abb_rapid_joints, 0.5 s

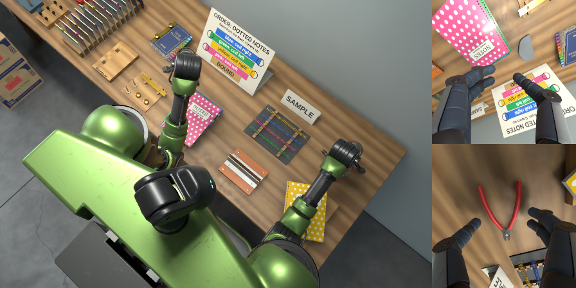R joints -3 15 97 -12 -74 -161, 612 -212 39, -1 1 -100, -96 27 1, 80, tips 0 -49 146, 12 48 147, -12 48 147. L joints 17 10 136 -24 -103 -155, 463 383 212, 13 4 -99, 57 81 11, 30, tips 0 24 146, 12 -23 146, -12 -23 147. Torso joints 607. Base. Camera 14 -131 1336, 26 23 -94, 65 -76 -1
T_ROB_R: MoveAbsJ [-3.2,14.7,96.5,-12.1,-73.5,-161.5], vmax, fine, tool0;
T_ROB_R: g_MoveTo 80.3;
T_ROB_R: Set_thumb [0.0,-49.3,145.6];
T_ROB_R: Set_index [11.5,48.3,146.6];
T_ROB_R: Set_middle [-11.5,47.9,146.6];
T_ROB_L: MoveAbsJ [17.0,9.6,136.0,-23.7,-102.7,-155.2], vmax, fine, tool0;
T_ROB_L: g_MoveTo 30.1;
T_ROB_L: Set_thumb [0.0,24.3,145.6];
T_ROB_L: Set_index [11.5,-23.0,146.2];
T_ROB_L: Set_middle [-11.5,-23.0,146.7];
Set_torso [607.0];
Set_base [0.0,0.0,0.0];

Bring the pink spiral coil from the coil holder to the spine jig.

T_ROB_R: MoveAbsJ [-3.2,15.7,99.0,-11.9,-77.1,-162.3], vmax, fine, tool0;
T_ROB_R: g_MoveTo 80.1;
T_ROB_R: Set_thumb [0.0,-49.1,145.6];
T_ROB_R: Set_index [11.5,48.2,146.7];
T_ROB_R: Set_middle [-11.5,48.6,146.2];
T_ROB_L: g_MoveTo 30.5;
T_ROB_L: Set_thumb [0.0,24.5,144.9];
T_ROB_L: Set_index [11.5,-23.3,146.3];
T_ROB_L: Set_middle [-11.5,-23.6,146.8];
Set_base [-0.1,0.1,0.0];
